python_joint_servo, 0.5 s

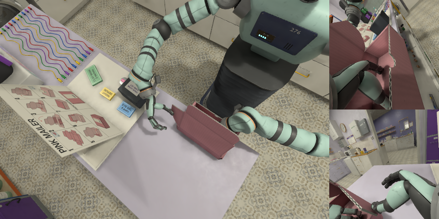R joints 48 52 -23 89 114 -60 52, 590 -159 975, -17 85 -49, 99 14 -8, 49, tips 13 9 104, 17 70 106, 3 70 105. L joints 72 39 -66 103 69 -69 42, 510 -7 863, 13 7 -99, -55 83 -2, 81, tips 12 8 102, 18 -89 104, 3 -89 105. Torso joints 211. Base. Camera 698 -23 1591, -21 -26 -94, -61 79 -9
right.servo_j([0.839, 0.903, -0.409, 1.545, 1.986, -1.051, 0.904])
right.gripper.move(0.049)
right.move_thumb(0.013, 0.009, 0.104)
right.move_index(0.017, 0.070, 0.106)
right.move_middle(0.003, 0.070, 0.105)
left.servo_j([1.263, 0.677, -1.145, 1.804, 1.208, -1.204, 0.736])
left.gripper.move(0.081)
left.move_thumb(0.012, 0.008, 0.102)
left.move_index(0.018, -0.089, 0.104)
left.move_middle(0.003, -0.089, 0.105)
torso.move(0.211)
base.move(0.000, 0.000, 0.000)

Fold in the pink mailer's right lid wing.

right.servo_j([0.706, 0.955, -0.417, 1.804, 1.706, -0.858, 1.104])
right.gripper.move(0.051)
right.move_thumb(0.013, 0.007, 0.104)
right.move_index(0.017, 0.071, 0.106)
left.servo_j([1.250, 0.676, -1.146, 1.796, 1.196, -1.188, 0.725])
left.move_thumb(0.013, 0.006, 0.103)
left.move_middle(0.003, -0.089, 0.106)
